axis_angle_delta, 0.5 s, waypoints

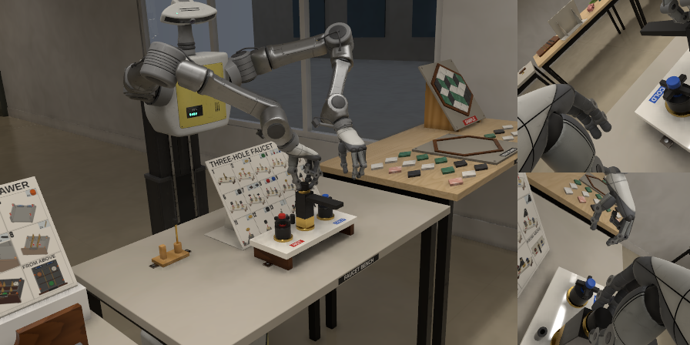R 661 -38 201, -1 -1 -100, 20 98 -1, 19, tips 16 32 133, 27 66 135, 6 67 134, -11 46 60. L 639 213 173, 0 0 -100, -97 26 0, 46, tips 14 -20 134, 26 -82 136, 7 -82 135, -11 -44 71. Base. Camera 1692 -1123 717, -72 63 -30, 67 74 -6

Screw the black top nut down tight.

right position: 0.2 0.3 0.1; rotation: 0.00 -0.02 -1.00 30.7; gripper: 0.4; thumb: 0.3 3.7 -1.7; index: -0.5 -1.8 -0.8; middle: 0.0 -1.7 -0.8; ring: 0.0 -0.1 0.0
left position: 0.1 0.3 -0.1; rotation: -0.99 0.16 0.06 0.1; gripper: 4.7; thumb: 0.0 0.0 0.0; index: 0.0 0.0 0.0; middle: 0.0 0.0 0.0; ring: 0.0 0.0 0.0
base: 0.0 0.0 0.0
